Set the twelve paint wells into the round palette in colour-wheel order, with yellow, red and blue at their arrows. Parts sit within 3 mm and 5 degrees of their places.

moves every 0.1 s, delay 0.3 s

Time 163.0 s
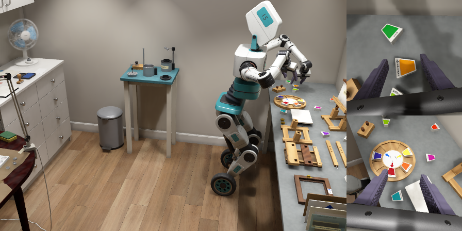C527 R707733852544577547573500431070e638701760 L763792975499580560600500502070e727705992

hold
L500500500500500500460
L500500500500500500490
L500500500500500500490
L500500500500500500490
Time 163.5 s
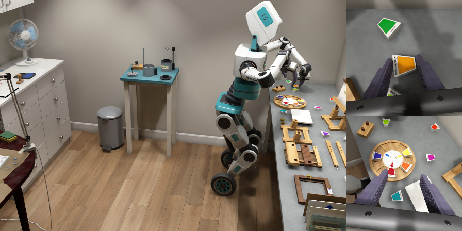C527 R707733852544577547573500431070e638701760 L763797975499580560600500501047e728709992

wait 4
L499489496
L498478490500501500500
L495472474500505501500
L492473457500511502500
L493479449501519502500
L493487448501526502500e513488471
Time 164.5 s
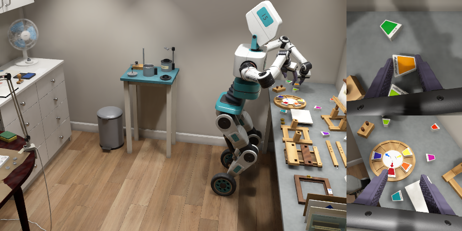C527 R707733852544577547573500431070e638701760 L762791972500580560600500500047e728707992

L495493454500530502500e509489476
L497496460500532502500e506492482
L498498465500532502500e504495486
L499498467500532501500e502494490
L499499470501532501500e501495495
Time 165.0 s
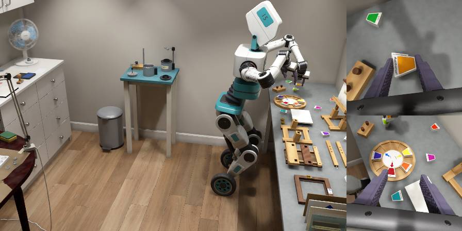C527 R707733852544577547573500431070e638701760 L758783946523580556590504457047e733701979

L499499472501532501500e499495498
L498500473500532501500e497496502
L498500473500532501500e496496506
L498500474501531500500e496495509
L497500475501531500500e495498513
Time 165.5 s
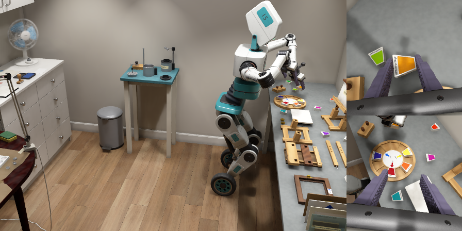C527 R707733852544577547573500431070e638701760 L758782929550580534548507413047e735698974

L497500475500532500500e492499518
L496500476500532500500e490501522
L495500476501532500500e489511528
L495500477501532500500e487514530
L495501478501532500500e485516532
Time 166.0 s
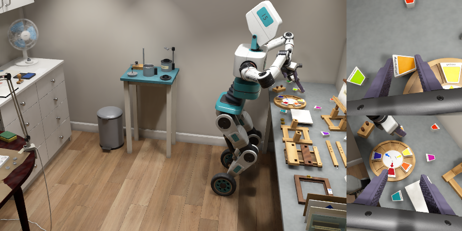C527 R707733852544577547573500431070e638701760 L756782915561579500490508401047e732696980

L495500478500532500500e484513528
L494500478500533499500e484513525
L493500479500533499500e486508520
L492501480501532500500e491506512
L492501480501532500500e496503505
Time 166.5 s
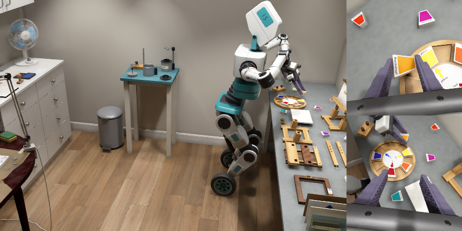C527 R707733852544577547573500431070e638701760 L753782902551580467435509424047e725703994

L492501481500533499500e498502503
L492501482500533499500e502501499
L492501483500532499500
L491501483500531499500
L491501484500532499500
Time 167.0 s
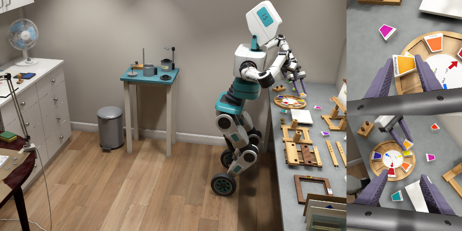C527 R707733852544577547573500431070e638701760 L749783892523580444404510475047e721706999

L491502485500533499500
L490503486499533499500
L490504487499532499500
L492504490499526500500
L495504494499519500500
